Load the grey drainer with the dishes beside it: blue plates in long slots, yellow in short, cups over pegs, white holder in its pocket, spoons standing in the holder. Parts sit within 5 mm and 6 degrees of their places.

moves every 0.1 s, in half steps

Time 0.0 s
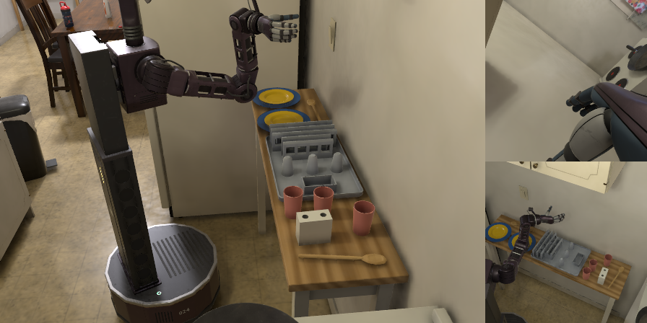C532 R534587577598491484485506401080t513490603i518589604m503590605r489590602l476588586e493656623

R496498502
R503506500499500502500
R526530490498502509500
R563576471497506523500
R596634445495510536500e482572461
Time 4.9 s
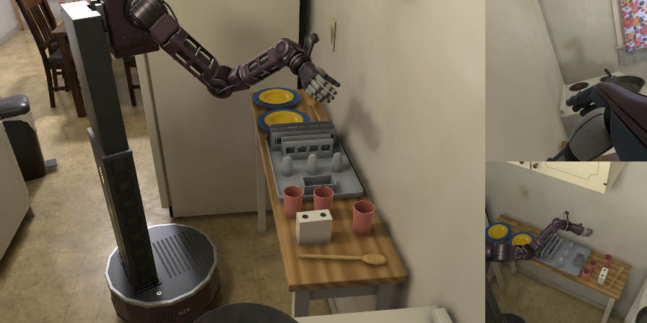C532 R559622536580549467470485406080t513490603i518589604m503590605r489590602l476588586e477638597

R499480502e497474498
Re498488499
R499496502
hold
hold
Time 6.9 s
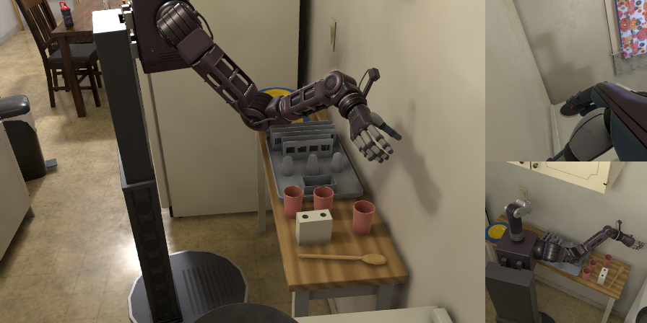C532 R575619453572549451451485414080t513490603i518589604m503590605r489590602l476588586e506635532

B505480491
hold
hold
hold
hold
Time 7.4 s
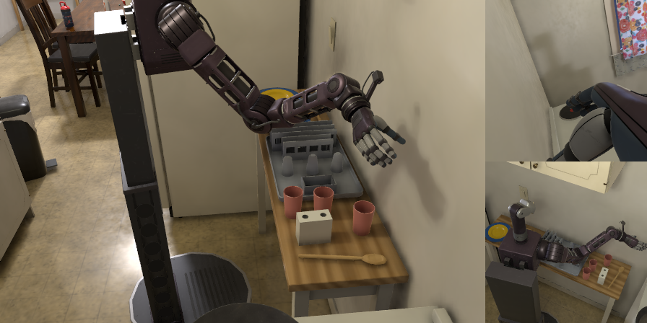C532 R575619449571549450450485414080t513490603i518589604m503590605r489590602l476588586e508635527

hold
hold
hold
hold
hold
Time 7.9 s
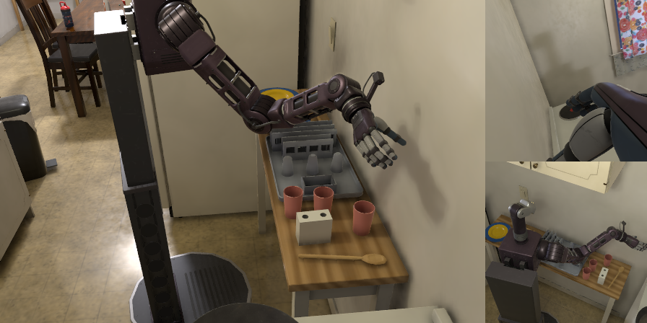C532 R576619448571549450450485414080t513490603i518589604m503590605r489590602l476588586e508635526

hold
hold
R496508505494500495500t500505501i500495501m500495500r500495500l500497502
R495516509485498491500
R494528518474498482500i500495501m500495500r500495500l500497502e443540491
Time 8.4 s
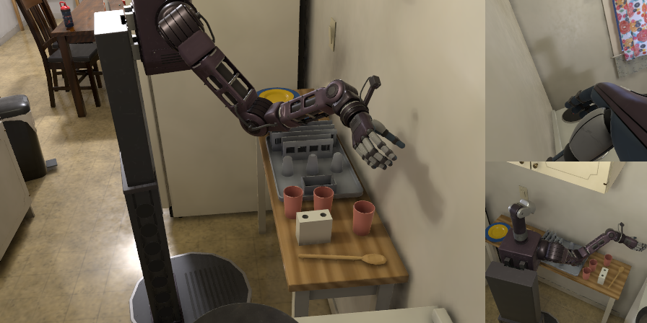C532 R575621449574543447450481415078t513494604i518584605m503585605r490585602l476585587e505637527

R492538524464498475500t500504501m500499500r500497500l500497501e429546483
R492550527455496470500t500509502i500496501m500499501l500498501e424544481
R492556529452490468500t500503501i500499500m500499500e430534479
R494560531453478469500t500506501i500498501m500498500e431526464
R491562531458468472500t500508501i500496501m500497500e431516442
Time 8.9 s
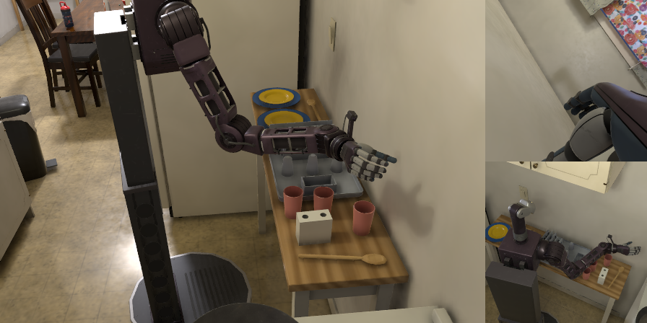C532 R574633456585502447451463421068t513501606i518581606m503583605r490583602l476583588e488646521

R491562528462458481500t500510501i500495501m500497500
R489556524467450487500t500507500
R490554523469446491500t500503500
R490554525472444493500t500487498i500506498m500502500
R493554525476442499500
